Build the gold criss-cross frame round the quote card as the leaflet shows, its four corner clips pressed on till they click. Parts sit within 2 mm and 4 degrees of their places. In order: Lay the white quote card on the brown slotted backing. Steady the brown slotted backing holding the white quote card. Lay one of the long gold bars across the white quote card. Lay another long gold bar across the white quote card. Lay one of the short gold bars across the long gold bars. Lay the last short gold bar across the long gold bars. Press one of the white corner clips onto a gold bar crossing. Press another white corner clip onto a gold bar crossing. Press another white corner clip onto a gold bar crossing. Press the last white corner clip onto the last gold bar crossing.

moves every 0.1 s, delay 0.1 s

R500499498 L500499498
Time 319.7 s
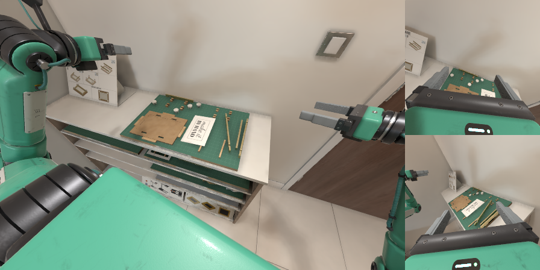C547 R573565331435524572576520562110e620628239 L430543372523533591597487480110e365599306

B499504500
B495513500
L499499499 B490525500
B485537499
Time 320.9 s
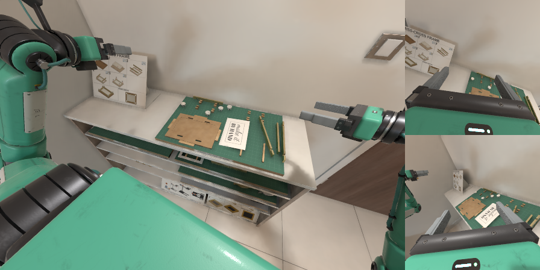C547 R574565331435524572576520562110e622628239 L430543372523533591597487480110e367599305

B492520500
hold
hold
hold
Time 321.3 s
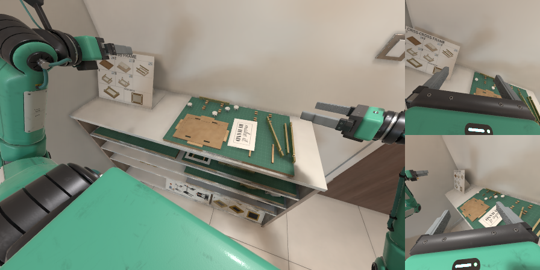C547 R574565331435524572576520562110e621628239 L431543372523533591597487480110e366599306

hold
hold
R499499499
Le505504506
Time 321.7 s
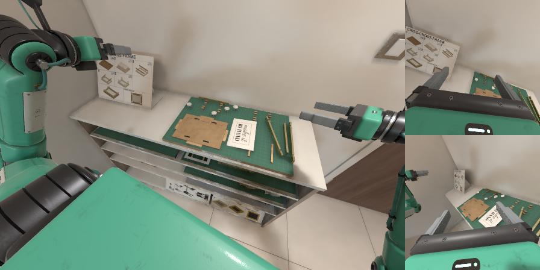C547 R573565331435524572576520562110e621628239 L430543372523533591597487480110e366600306

L502498498e510508512
Le513510514
Le513510513
Le514510513
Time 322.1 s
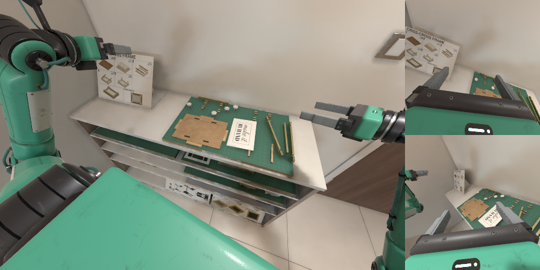C547 R573565331435524572576520562110e620628239 L430543372523533591597487480110e370603311

R499500498500500500460 L502500498500501500460e513508512
R496506500497498497460 L510504500498503501460e504501505
R492515503493495494460 L520510504496507502460e497494500
R485525507488491489460 L535519508493512503460
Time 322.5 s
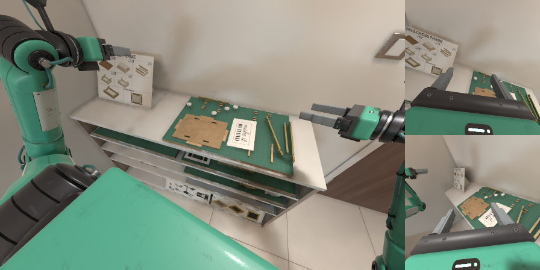C547 R572568332434530568575520564069e621627241 L434545373527536589596488476070e373604313

R480535509485488484460 L546527510490516504460
R478540510484487481460 L552530511489519505460e496482508
R478542510484486480471 L553531511489520506460e497478512
R477542510484486478500 L552530510490520507476
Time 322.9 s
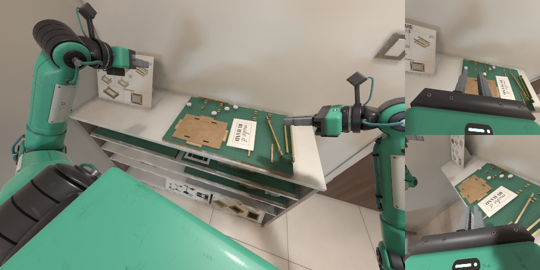C547 R562584336435560546567517573000e623618251 L454557378544552573588489454003e371597316

R479542510485486477500 L550528509491519507500
R483534508488488481500 L541524507493516506500
R488525505492491485500 L532518505495512505500
R490521504494493487500e496483518 L527515504496510504500e507479515
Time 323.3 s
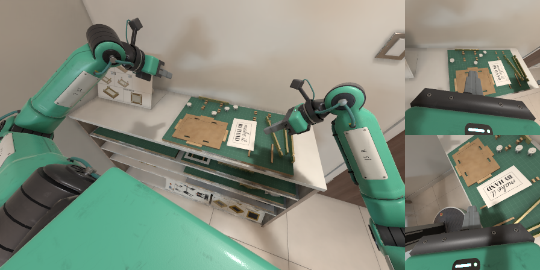C547 R555599340449583523558513581000e620609262 L472568382553564556577491437000e368579321

R489523505494492486500e497478519 L528516505496511505500e522507525
R486531509493489482500e495468526 L537523508494515507500
R483539512492487478500e488463532 L546528510493518509500
R482542514492487475500e481460536 L550530510494519510500
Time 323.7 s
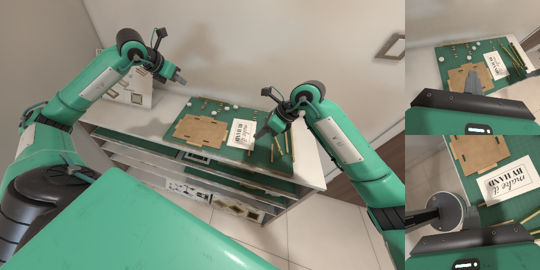C547 R548613344470595507547509588000e618597273 L487578386556573539563492423000e383587335

R484540512494487476500 L549530509495518511500
R486536509496488479500e470480529 L549530509496519511500
R488532508497490482500e473480524 L550531510496520512500
R493523506499494488500 L549532511497519512500
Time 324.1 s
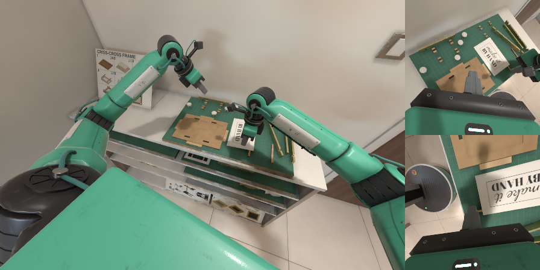C547 R542629349501600496534503594000e606586285 L507591391551584518541495409000e408594348

R497513502500497494500 L547531511498518512500
R499505499 L546531511499518512500
L545530511500518512500
L544531512501518512500
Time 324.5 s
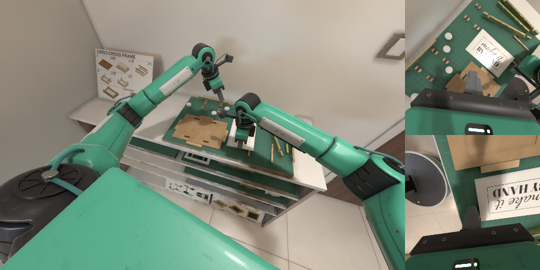C547 R541633350507600496531502595000e604585287 L527605396538593503515497401000e432594355

L543531514502518512500
L542531514502517511500
L541530513503516511500
L538529512504515510500
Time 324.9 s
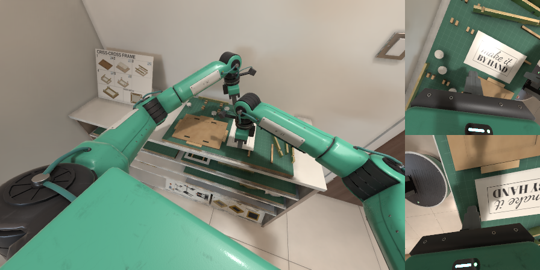C547 R541633350507600496531501595000e603585286 L545619402521598497490499401000e456589357

L533527511504514509500
L528527510504512507500
R500499499 L522523508504509505500
L514517506503506503500
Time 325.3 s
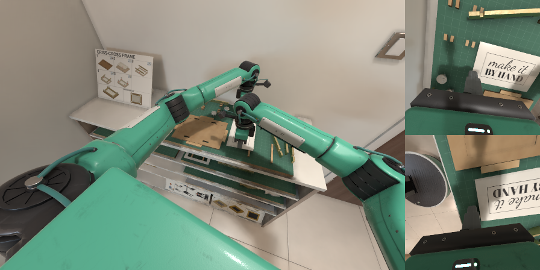C547 R541633350506600496531501595000e603585287 L557630406509600498472501404000e475585355

L507510503502503502500
L502505501
hold
hold
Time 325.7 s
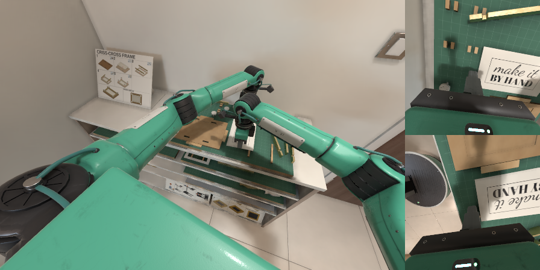C547 R541633350506600496531501595000e603585287 L559633407507600500469502405000e479585353

hold
hold
L500499498
R500498498 L500498497
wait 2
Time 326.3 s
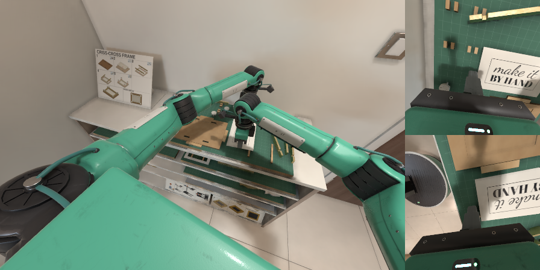C547 R541633350506600496531501595000e603585287 L560633407508600500469502405000e479585353

hold
R501504500 L501503498
R502509500 L502508497499500499500
R502515500 L502515497
R502517500 L501517498
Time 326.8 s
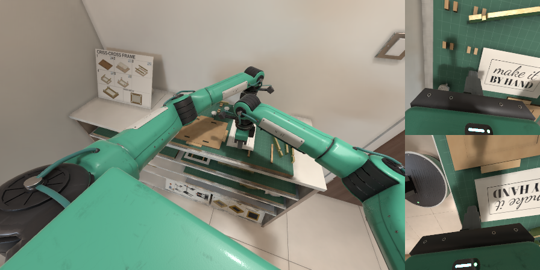C547 R541635350506600496531501595000e603587286 L560635407508600499469501405000e480586353

R501514499 L500514498
R500509499 L499508498
R500504501 L499503496
R501500503 L498500495
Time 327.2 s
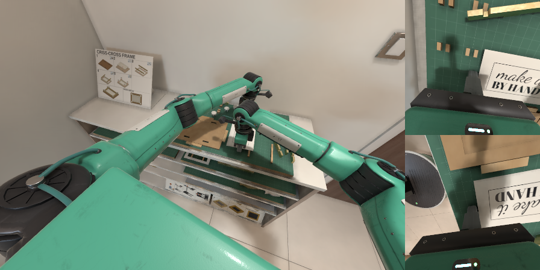C547 R541641350506600496531502595000e603589286 L560641406508600499469501405000e480588352

L498499495
R501499501 L499499496
R501499501 L500499496
R502499502 L499499496
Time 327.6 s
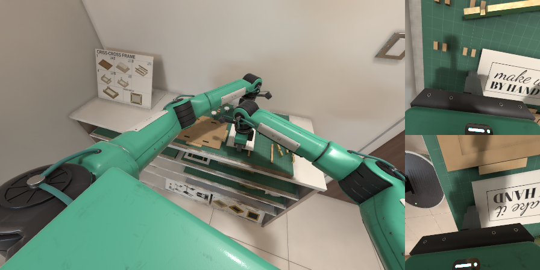C547 R542641352506600496531502595000e602589286 L560641405509600499469502405000e478589352

hold
R502499503 L499499496
R502496502 L499496495
R502492502 L499491495
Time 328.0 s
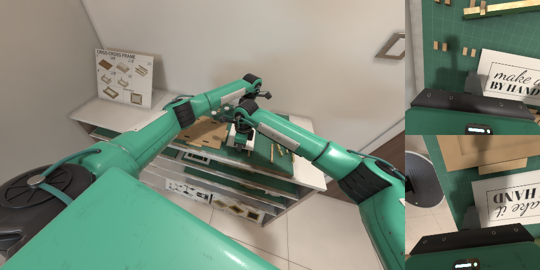C547 R542641352506600495531503595000e602588286 L560641405509600500469503405000e478589353

R502484502502500502500 L499484495500500503500
R501478502503500504500 L500479495501500505500
R502478502503500504500 L500479495501500505500
R502483502503500504500 L500484495500500505500
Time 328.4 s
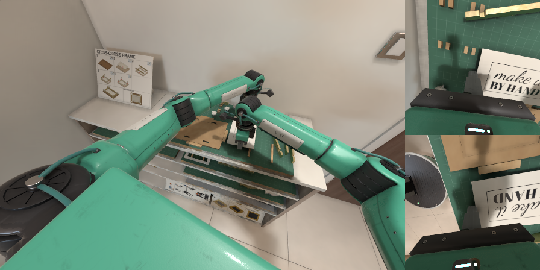C547 R542635352502600496531503595000e604586286 L560634405505600502469503405000e479585353

R502490502 L499491495
hold
hold
hold
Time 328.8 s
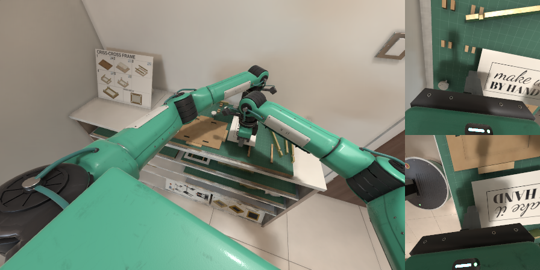C547 R541632352499600497530503595000e605586285 L559631405502600503469503405000e480584353

R501497502502498500500 L495498496498498500500e501504498
R500495502502495500500 L488497498498495500500
R499495502502491500500 L478498499499490500500
R498496502501487499500 L469498500499486500500
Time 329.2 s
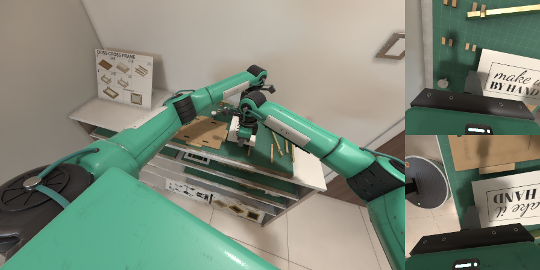C547 R541631352499600497525503597000e605585286 L556631406502600503474503403000e475586354

R497497502501484499500 L465498500498484500500
R497497503502483500500 L463498499498484500500
R497497504502483500500 L462499497498483501500
R497497505502483500500 L463499496498482501500
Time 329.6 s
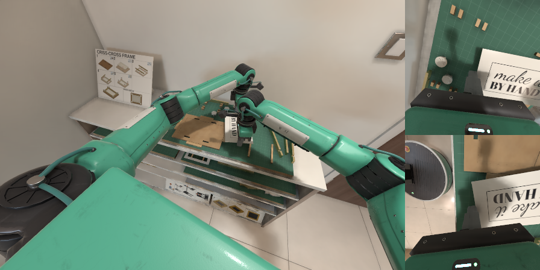C547 R540631351500600497503503600000e604583286 L542631408502600503497503400000e461589357

R496498506501482500500 L462499496498482500500
R495498507501482500500 L462500495498482500500
R495498509502482500500 L462500493498482500500
R495499509502482501500 L463500492498482500500e470511496
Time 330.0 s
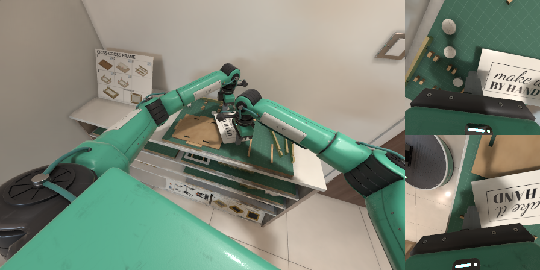C547 R538631353501600497477503597000e602581288 L525631408501600503523503403000e445592357

R494499510502482501500 L464500491498483500500
R493499511502482501500 L466500491498483500500
R492499512502482501500 L465500489498482500500
R491499513501481501500 L464500488498481500500
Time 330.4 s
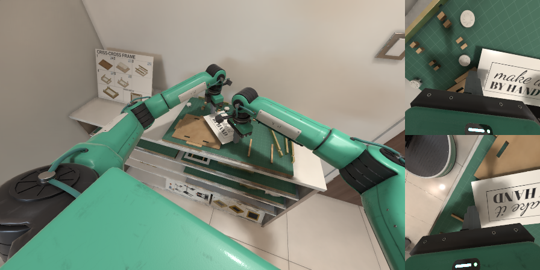C547 R536631357501600498453503588000e599580290 L510631407500600503547502412000e431595354

R490499515501481501500 L465500487499481500500
R490499515502481501500 L467501487499482500500
R489500515502481501500 L469501486498483499500
R488501516502482501500 L470501485498482499500
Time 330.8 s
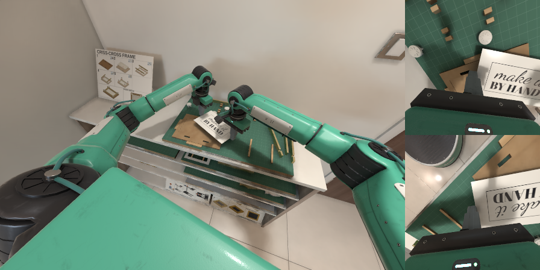C547 R533631362502600498431503572000e593578293 L494632403499600503569503428000e417597350

R486501516502482501500 L471501485499482499500
R485501516502482501500 L472502485499483500500
R485502517502482501500 L474503485498483499500
R484504517501483501500 L475504485498483499500
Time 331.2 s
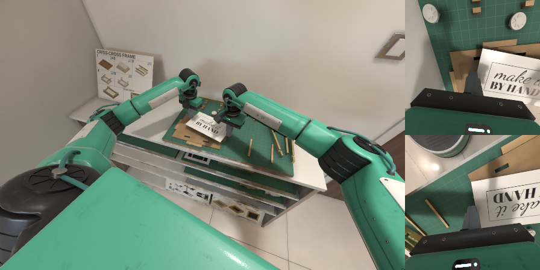C547 R529633369502600498415503553000e585577297 L481633398498600502585502448000e405597345

R485506515501485501500 L479506486499485499500
R486507512502487501500 L484508488499488499500
R490507507502491501500 L491507491499493499500
R493506503 L498506494499496499500
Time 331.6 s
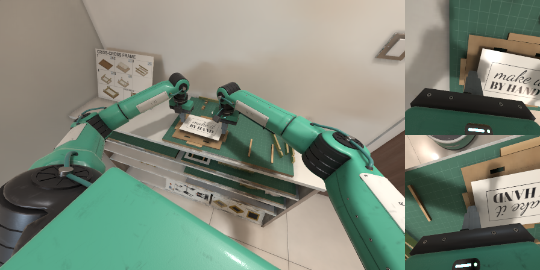C547 R525636375503600499406503535000e576577299 L472636394499600501594502466000e397597340

R496503501501498501500 L502503496
R496500500
hold
hold
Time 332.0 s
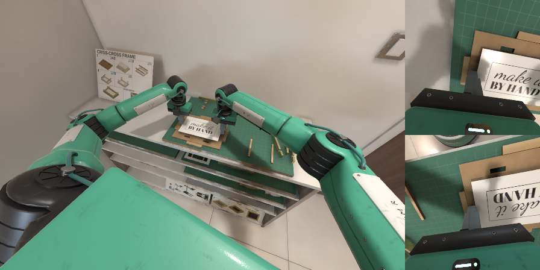C547 R524638376503600499405503532000e575577299 L471638393499600501595502468000e396597340

R495501498501500501500 L502500496
R494503497 L502502496
R495504497 L502503496
R496502498 L503502497
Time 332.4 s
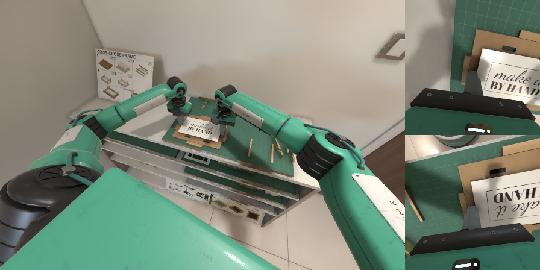C547 R524639375503600499406503533000e575578299 L470639393499600501595502468000e396598339

R496501498
L504500498
L504500498500501499500
hold
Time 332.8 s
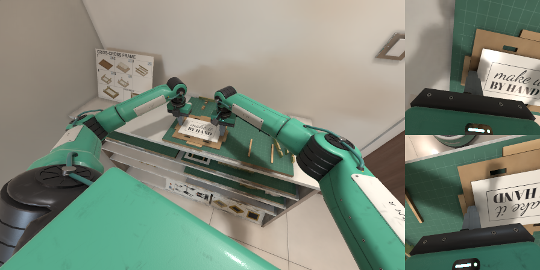C547 R524640375503600499406503533000e575578299 L470640393499600501595502468000e396598339

hold
R497499499
L504499497
R497499499
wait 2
R497500499 L504500498
R497501499
R498500498 L503501498
R500500497 L501501499
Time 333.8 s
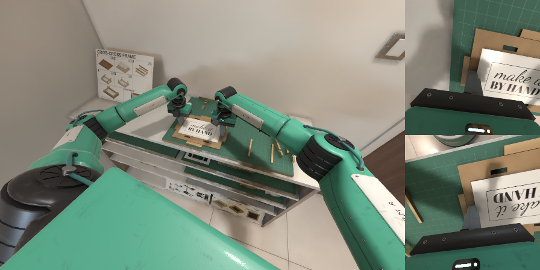C547 R524640375503600499406503533000e576579299 L470640393499600501595502467000e396598340

R502500497 L499501500
R503501497 L497500500
R504500497
L498501500
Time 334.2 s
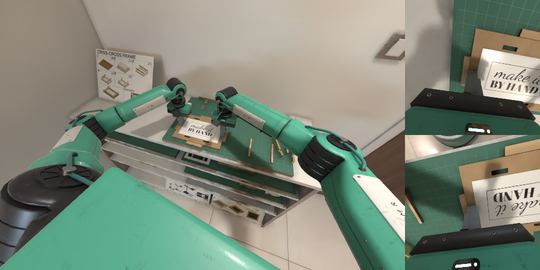C547 R524640375502600500405502532000e577579298 L470640393500600501594501467000e395598339

hold
hold
R501495499500501500500 L499496500
R502489499499502500500e498499500 L498490500
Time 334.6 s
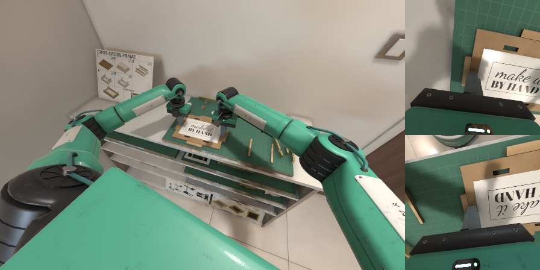C547 R525640375502600500405502532000e578579298 L470640393500600501594500467000e395598339

R506482498498508501500 L496479500502500500500
R511479497497514501540 L492469499505500499500
R517480497496522502500 L485458500509500497500
R520486497495528504500 L478452500512500495540
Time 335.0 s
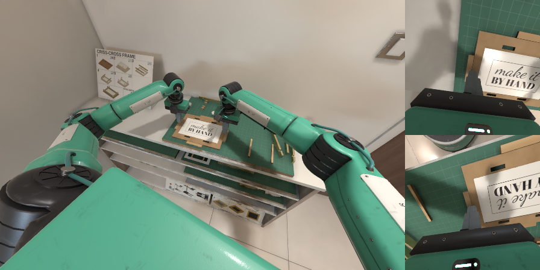C547 R528633374500600496411502546008e580576298 L467630393501600505594501467000e390592338

R522491497495531505500 L474451501513500495540
R522493497495531505500 L473452501513500495540
R522494497496529505500 L473452502514500494500
R520495498497528505500 L472452501515500494500
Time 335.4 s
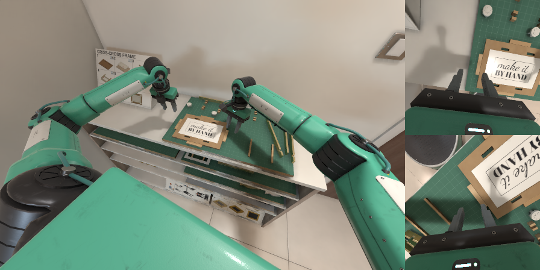C547 R537629374490599491440501580040e588577295 L456610394508597524595500467052e375579329

R520496498498529506500 L470449501516500494500
R521496499498530507500 L469448501516500494500
R522496499499530507500 L473453500514500495500
R522496500499530507500 L478461500512500496500
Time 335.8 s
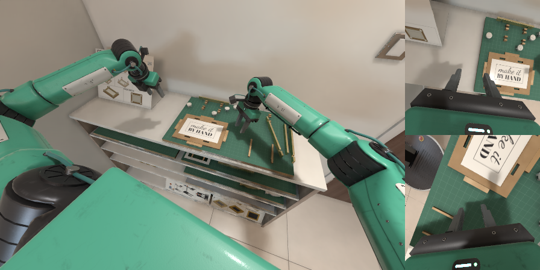C547 R546628374478597494478501598040e598580291 L444590395516588546595500467052e361558313

R522498501500530507500e523514484 L485474500508500497500
R521498501501529507500 L491485500504500498500
R522498501502530507500 L496493500502500499500
R523497501503531507500 L499497499
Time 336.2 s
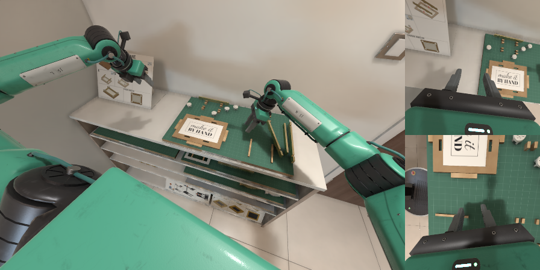C547 R555627375468595507521500598040e609585284 L438581396519582554595499467052e358548306

R524498501503531507500
R524498502504530506500
R523498502504529505500
R523498502505528505500
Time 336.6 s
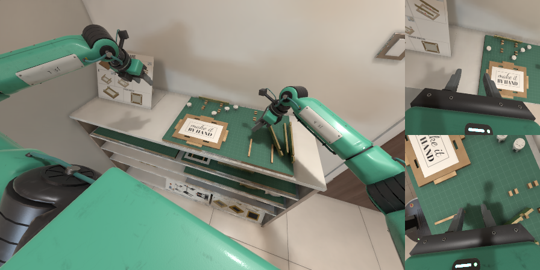C547 R565626376467591526562500579040e619590275 L438580396519582554595499467052e357548305

R524498502506529505500
R526498502506530504500
R526499501506530503500
R527499501507530502500e509511485
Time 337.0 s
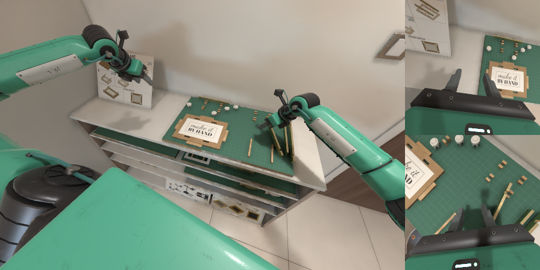C547 R575626377476586545589500546040e626593267 L438580396519582554595499467052e357548305

R526500501507529502500
R524500500506527501500
R519500500505522500500
R514501499504516500500
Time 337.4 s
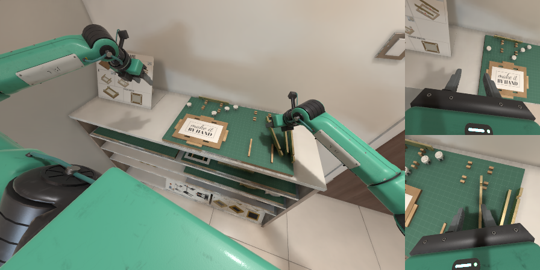C547 R585626378496581559600500508040e628596262 L438580396519582554595499467052e357548306

R508501499502508500500
hold
hold
hold
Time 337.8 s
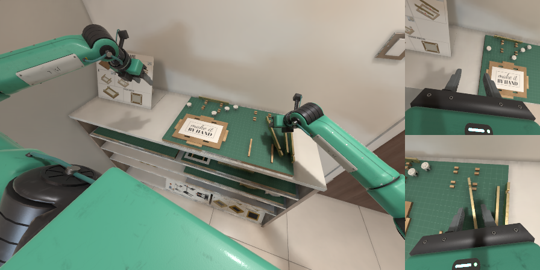C547 R588626378502579561600500497040e628597262 L438580396519582554595499467052e358548306

R500504502501500500500
R500510505
R500517506
R500519507
R500517505
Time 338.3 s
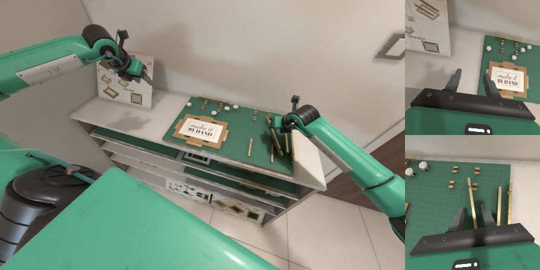C547 R588632381502579562600500497040e626600263 L438580396519582554595499467052e358548306

R501512503
hold
R500501499
R500499499
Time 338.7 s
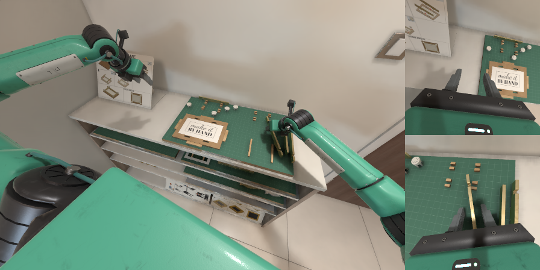C547 R588636382502579562600500497040e625601263 L438580396519582554595499467052e358548306

R500499499500500501460
hold
hold
hold
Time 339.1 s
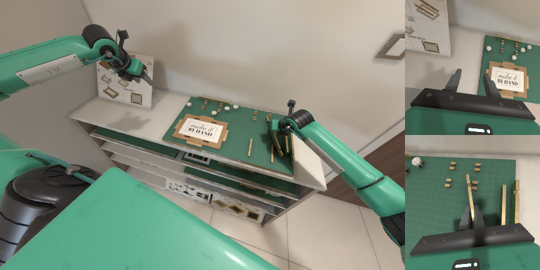C547 R588636383501579562600501497007e625601263 L438580396519582554595499467052e358548306

hold
hold
R500497499
R500493499
R500485499
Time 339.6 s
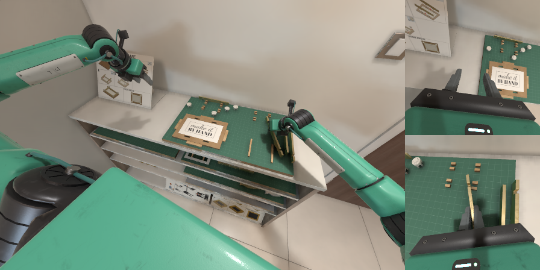C547 R588635383501579562600501497007e625601263 L438580396519582554595499467052e358548306

R501478499
R501477499
R500482498
R500489498
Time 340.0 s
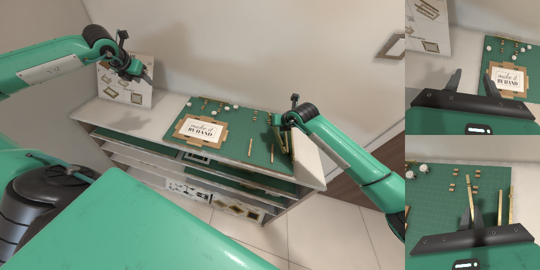C547 R588627382501579562600500497007e626597264 L438580396519582554595499467052e358548306

hold
hold
hold
R492496499501498500500
R482493498501494500500
